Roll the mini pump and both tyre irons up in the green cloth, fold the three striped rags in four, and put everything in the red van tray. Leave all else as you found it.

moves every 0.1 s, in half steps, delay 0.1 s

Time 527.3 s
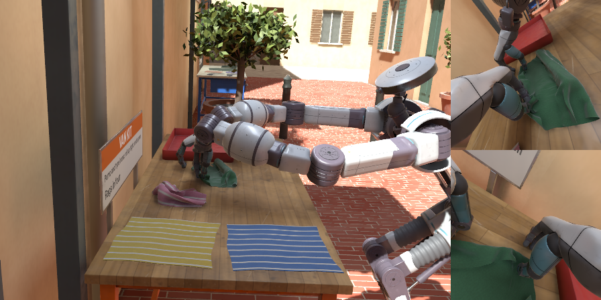C515 R468650733496600501401496510047t522525653i530592654m506593654e586600804 L482646689498600503533503406000t522448651i531431654m506434652e591613625

Rt501511498i500493499m500496499
Rt501513498i500492499m500494499
R498502499t499496501i500501501m500500501
Rt499492502m500499501
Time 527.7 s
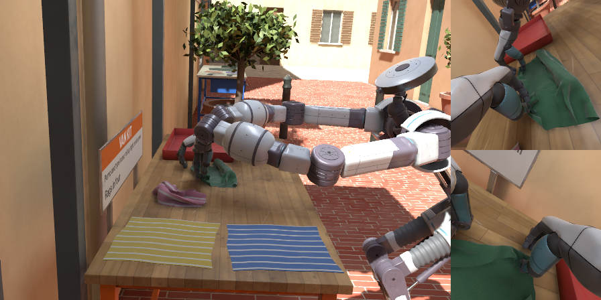C515 R468650733496600501401496510029t523536651i530584654m506588653e586600804 L482646689498600503533503406000t522448651i531431654m506434652e591613625

Rt499493502i500502501
Rt500498501i500499500m500499500
R500504500t500504499i500495499m500499499
Rt501510498i500492498m500497499
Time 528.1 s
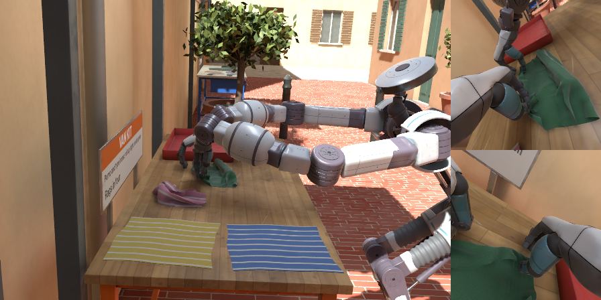C515 R468650733496600501401496510035t522531653i530586655m506588654e586600804 L482646689498600503533503406000t522448651i531431654m506434652e591613625

Rt501514497i500490498m500495499
R500504500t502518495i500489497m500494499
Rt501516495i500490497m500494498
Rt499489503i500507502m500502501
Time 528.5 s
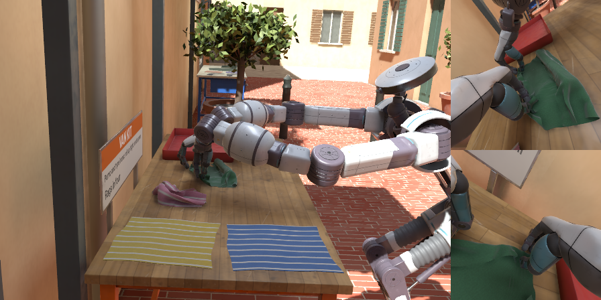C515 R468651733496600501401496510009t523548649i530573652m506582653e586600804 L482646689498600503533503406000t522448651i531431654m506434652e591613625

Rt498485505i500509503m500500502
Rt499491503i500506502m500502501
Rt500504499i500496499m500498499
Rt500496501i500501500m500498500
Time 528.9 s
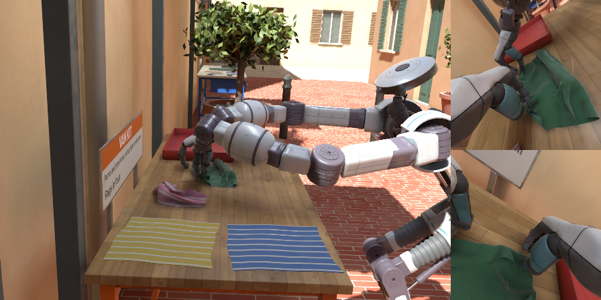C515 R468650733496600501401496510021t522540652i530579654m506582654e586600804 L482646689498600503533503406000t522448651i531431654m506434652e591613625

Rt499494502i500502501
Rt499492502m500499501
Rt499493502
Rt500493501
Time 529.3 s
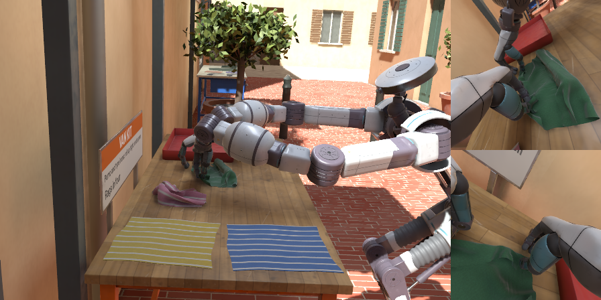C515 R468650733496600501401496510022t521538653i530580654m506580654e586600804 L482646689498600503533503406000t522448651i531431654m506434652e591613625

Rt500494501
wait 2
Rt500496501
Rt500499501i500499500m500498500
Rt500501500m500499500
Rt501508498i500495499m500498499
Rt501514497i500491498m500496499
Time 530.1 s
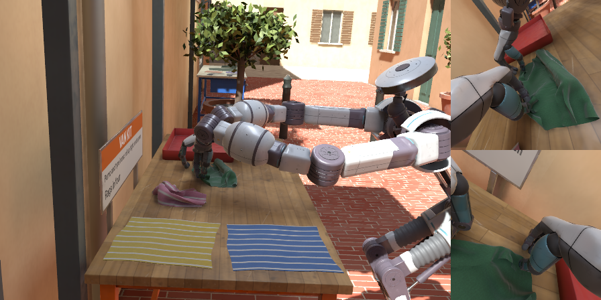C515 R468650733496600501401496510021t521537653i530578654m506579654e586600804 L482646689498600503533503406000t522448651i531431654m506434652e591613625

Rt502515496i500491497m500495498
Rt502517494i499489496m500494498
Rt501510497i500493498
Rt500504499i500497500m500498500
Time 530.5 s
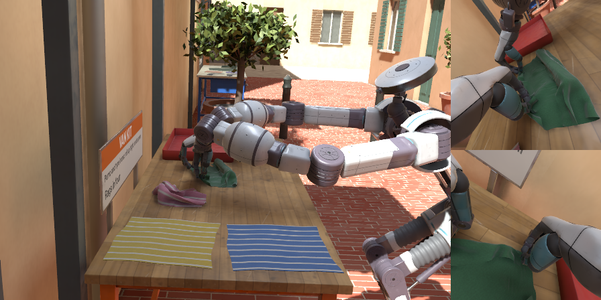C515 R468651733496600501401496510000t523551650i530570652m506572652e586600804 L482646689498600503533503406000t522448651i531431654m506434652e591613625

Rt501507498i500495499m500498500
Rt501512496i499491497m500496499
Rt501514495i499490497m500496499
Rt502515494i500488496m500496499
Rt502516494i500487496m500497500
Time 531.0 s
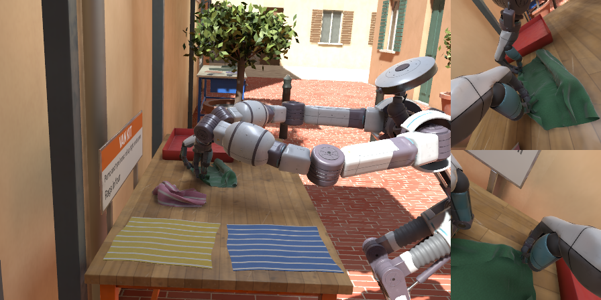C515 R468651733496600501401496510000t522553650i529570653m506568651e586600804 L482646689498600503533503406000t522448651i531431654m506434652e591613625

Ri500486495m500497500
Rt503516494
Rt503517493i499485494m501497499
Ri499484494
Rm500497499
hold
Rm500496499
Rt503518493
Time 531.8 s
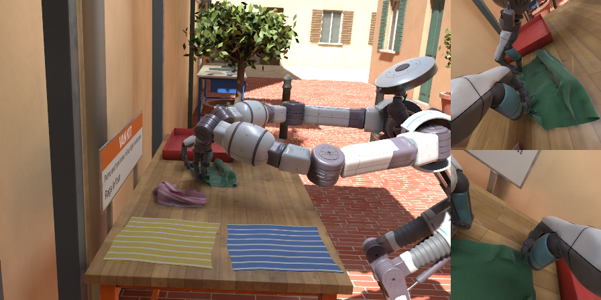C515 R468651733496600501401496510000t522553651i530570654m506565652e586600804 L482646689498600503533503406000t522448651i531431654m506434652e591613625

Ri499484494
hold
Ri499483493m500496498
R500500500t503519492
R500496500
R500492500
R500488500
R500486500
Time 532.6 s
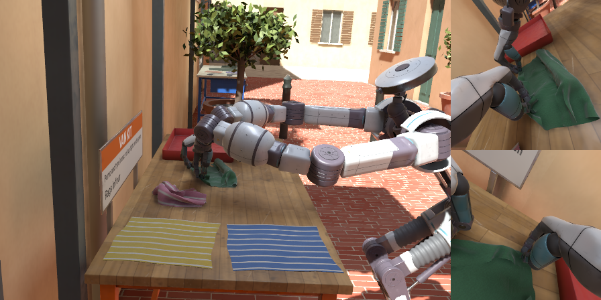C515 R468649733496600501401496510000t521553651i529570654m506565652e586599804 L482646689498600503533503406000t522448651i531431654m506434652e591613625

R499484502e502486501
R501482506e500484503
R501480508
R501484508
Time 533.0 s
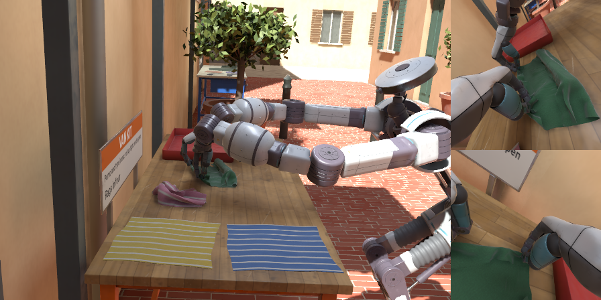C515 R468646734496600501401496510000t521553651i529570654m506565652e586597805 L482646688498600503533503406000t522448651i531431654m506434652e591613625

R499490507
R499494504
R499498502
hold
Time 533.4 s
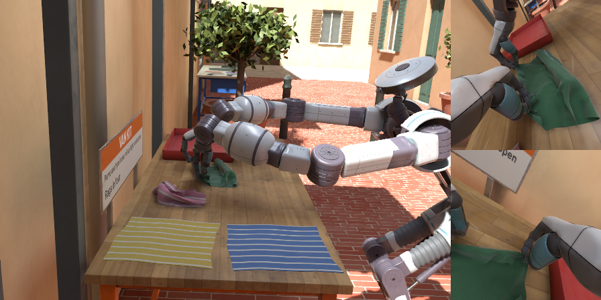C515 R468644735496600501401496510000t521553651i529570654m506565652e586596805 L482646689498600503533503406000t522448651i531431654m506434652e591613625

hold
R504494501500496500500 L503492500501502498500
R510484503500492500500 L507482501
R515474507500490500500 L512472501500502500500
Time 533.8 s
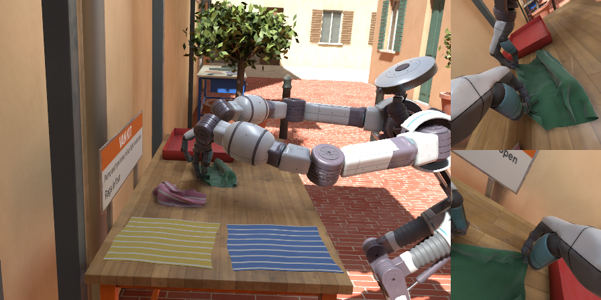C515 R469642735496600501400496507000t521553651i529570654m506565652e587596807 L483645689499600503532504405000t522448651i531431654m506434652e591612625

R521468509500486500500 L517466501499504502500
R525468507500484500500 L519466502500506500500
R525470510498484499500 L522470502
R527474508498484499500e513486536 L522474505500504500500
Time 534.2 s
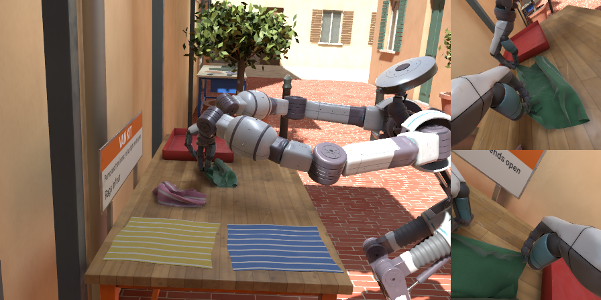C515 R474635737496600500400496496000t521553651i529570654m506565652e589594814 L487637689499600503529503404000t522448651i531431654m506434652e592611622

R528476509501486498500 L523476503500506500500
R532476508501488498500 L528476504501506498500
R534478509498490499500 L530478504501504498500e509492479
R534480509498490499500 L532480508500504500500
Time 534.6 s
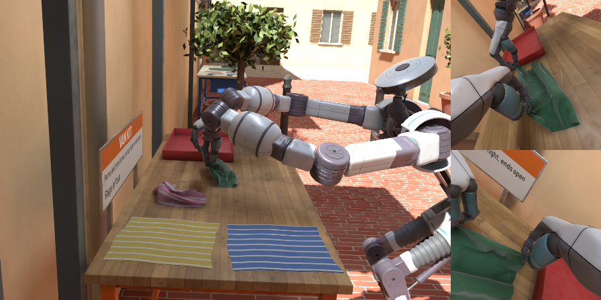C515 R481630739496600500401496486000t521553651i529570654m506565652e592591822 L493632690499600503526504403000t522448651i531431654m506434652e594610618

R535482510500492500500 L534480509500506500500
R537488508500492500500 L534488509501506498500
R537492508500492497500 L534494509501506498500
R538498510500494497500 L537498508
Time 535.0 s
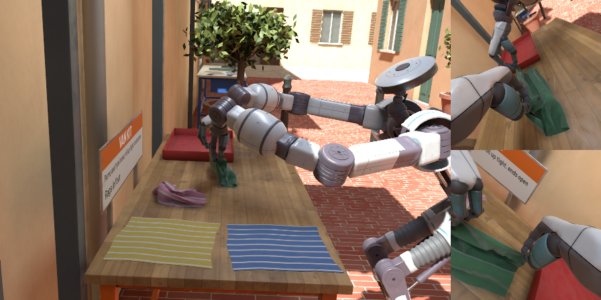C515 R489627741496600500402496480000t521553651i529570654m506565652e595591829 L500629692499600504521504402000t522448651i531431654m506434652e596610614

R538504510e515496530 L537500508
R539508508 L537504508
R538508507 L535508507
R535510507 L533512506e514504476
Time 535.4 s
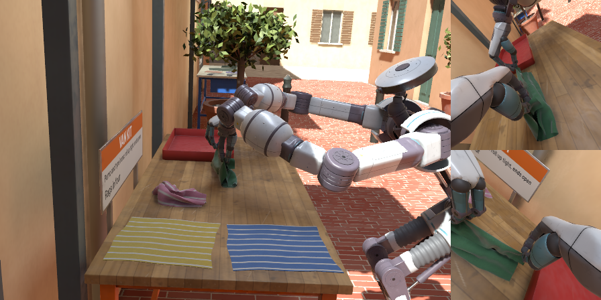C515 R497628742496600500402496479000t521553651i529570654m506565652e599591836 L508630694499600504521504402000t522448651i531431654m506434652e599613608

R534514509 L532514508e515506478
R531522509 L529518505
R528526507 L528524507
R522526505 L520524503
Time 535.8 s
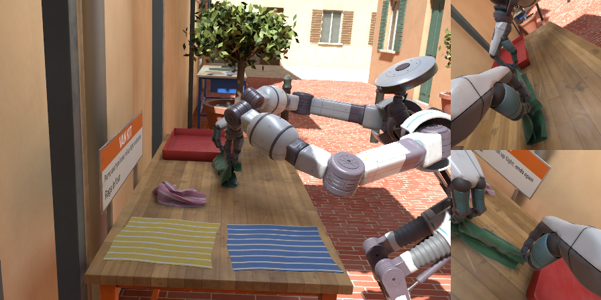C515 R504633744496600500402496479000t521553651i529570654m506565652e602594841 L515634695499600504521504402000t522448651i531431654m506434652e603615604

R515518504 L513516503
R509508502 L506508502
hold
hold
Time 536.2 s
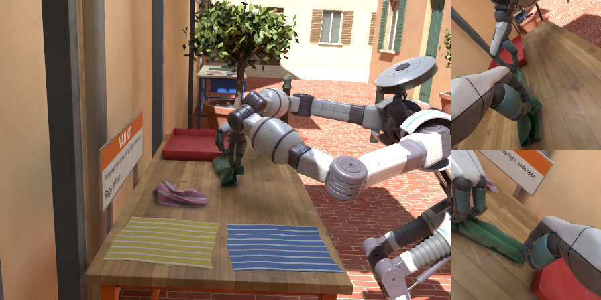C515 R507635745496600500402496479000t521553651i529570654m506565652e603595843 L517636695499600504521504402000t522448651i531431654m506434652e604617603

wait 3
R504504501 L504502501
R509508502 L509506502
R515512504 L513512503
R518516504 L518516504
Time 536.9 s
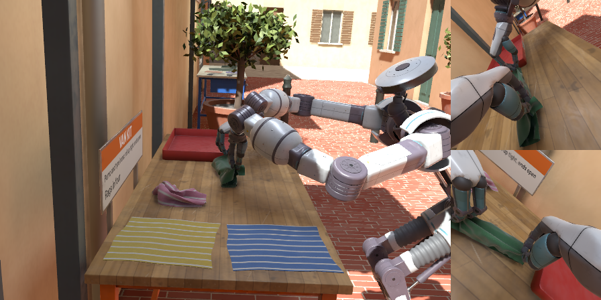C515 R508636745496600500402496479000t521553651i529570654m506565652e604596844 L518637696499600504521504402000t522448651i531431654m506434652e604618602

R518518506 L518516504
R519518505e509502512 L518516504
R518518504e509500512 L518518504
R515518504 L518518504
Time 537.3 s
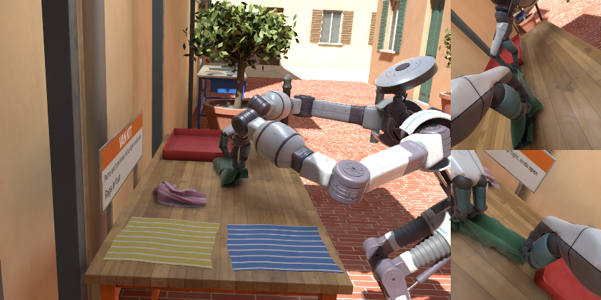C515 R512640746496600500402496479000t521553651i529570654m506565652e606597847 L522641697499600504521504402000t522448651i531431654m506434652e607620599

R515520504 L515520504
R515520504 L515520504
R516522502 L516520502
R515520504 L514518501e509502489
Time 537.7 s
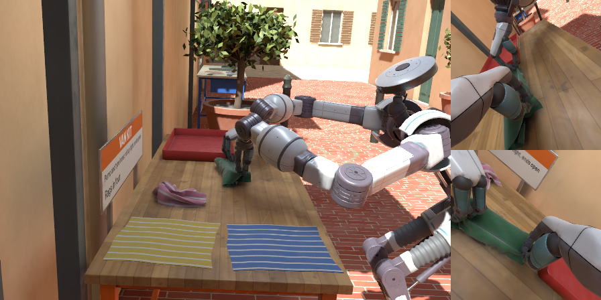C515 R515644747496600500402496479000t521553651i529570654m506565652e608599849 L526645698499600504521504402000t522448651i531431654m506434652e609623598

R510518503 L510516503
R508512503 L506510502
R504506501 L503506500
hold
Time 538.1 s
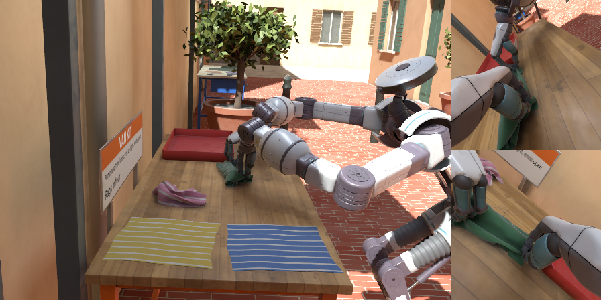C515 R517648747496600500402496479000t521553651i529570654m506565652e608601850 L528648698499600504521504402000t522448651i531431654m506434652e610623596

R500500500 L500500500
hold
hold
R502502501 L503502500
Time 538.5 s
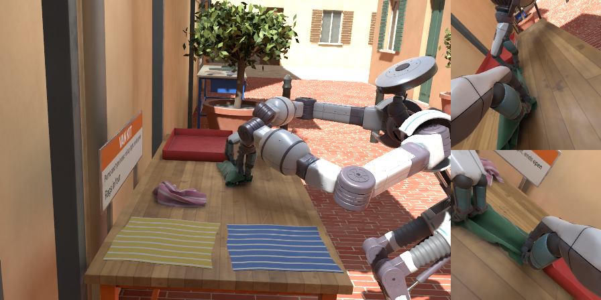C515 R517648747496600500402496479000t521553651i529570654m506565652e608601850 L528648698499600504521504402000t522448651i531431654m506434652e610623596

R504502501 L506504499
R509504502 L508504499
R513504503 L508504499
R513506503 L508506499
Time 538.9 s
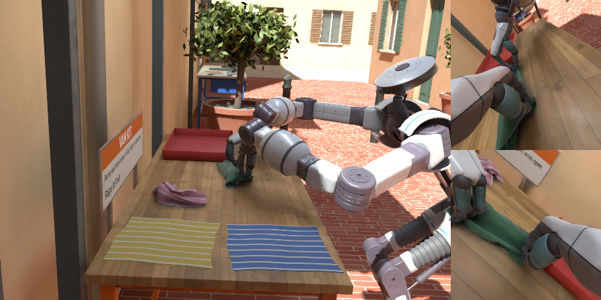C515 R519649747496600500402496479000t521553651i529570654m506565652e609601851 L529649698499600504521504402000t522448651i531431654m506434652e610624595

R512506501 L508508499
R509506502 L507506498
R506504502 L506504499
R503502502 L503502500
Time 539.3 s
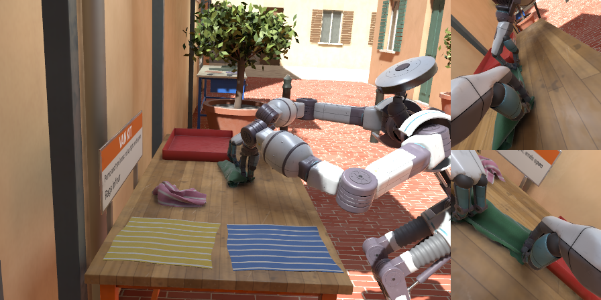C515 R521650748496600500402496479000t521554651i529570654m506565652e610602852 L531650698499600504521504402000t522448651i531431654m506434652e611624594

hold
hold
hold
hold
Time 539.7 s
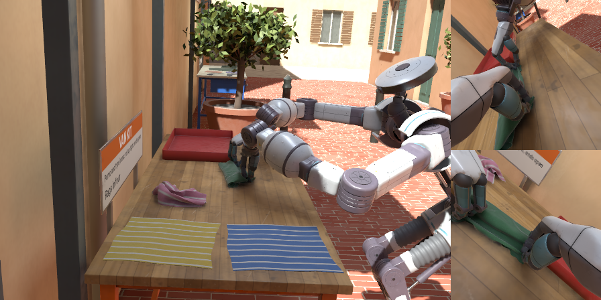C515 R521650748496600500402496479000t521554651i529570654m506565652e610602852 L531651698499600504521504402000t522448651i531431654m506434652e611624594

R502500501t503516493i500484494 L501500496t502483494i499514495m501503499
R504500501t502506498i501491497m500501500 L502500491t500493498i499507498m500499501
R506500502t501494502i501500500m500506502 L504500488t499507502i499496500m500492502
R507500501t500491502i501502500m500506502 L503500487t499508502i499497500m500495501
R507500501t500487502i500506500m500508501e503492505 L503502487t500513502i500493501m500493501
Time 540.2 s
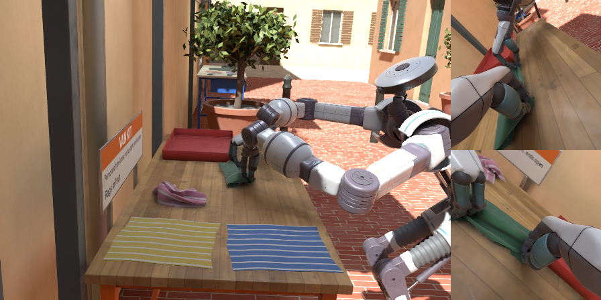C515 R522650748496600500402496479000t521550652i530569654m506569654e611602853 L531650696499600504521504402001t521451652i530430654m506429654e613625593

R506500502t500493502i500503501m500503501 L503502487t500507501i500496501m500497501
R506500502t500495501i500504501m500504501 L501502488t500509501i500496500m500495500
R504498501t500499500i500502500m500502500 L500502490i500499500m500499500
R503494500t500496500i500505500m500505500 L502502491t500509501i500496500m500497500
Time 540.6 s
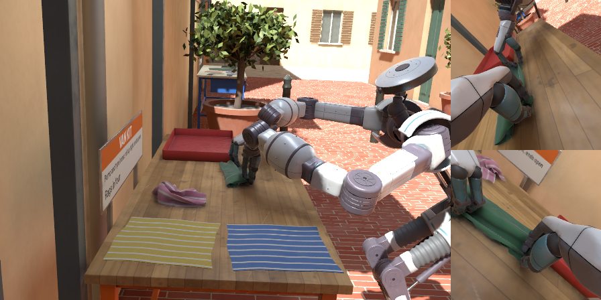C515 R524650749496600500402496479014t521540654i530575655m506575655e612601854 L532650693499600504521504402016t521459653i530424655m506423654e614625592

R501488498t501500500i500500499m500500499 L501500493i500498500m500499500
R501480498t500497500i500502500m500502500 L501484496t500509500i500496500m500496500
R503472500t500499500i500501500 L501466496t500505500i500499500m500498500
R502468501t500495500i500505500m500505500 L501456496499494502500i500496500m500496500e499474494
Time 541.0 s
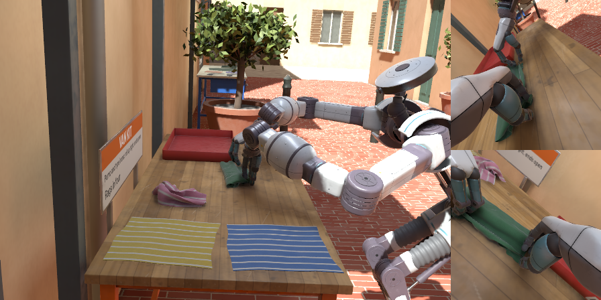C515 R524646748496600500402496479019t521538653i530577654m506577654e612599854 L532648692499600504521504402028t521469653i530420655m506420654e614623591

R502470501500498500500t500499500i500501500m500501500 L501458498497486500500t500498500i500498500e502472491
R498472499501494498500t500497500i500504500m500503500 L498462499498478499500t500501500i500495500m500495500e502474491
R496476499501494498500t500499500i500501500m500501500 L498470499498472499500t500499500i500498500m500498500
R494476498500494497500t500495500i500505500m500505500 L497472495500470500500t500503500i500496500m500496500
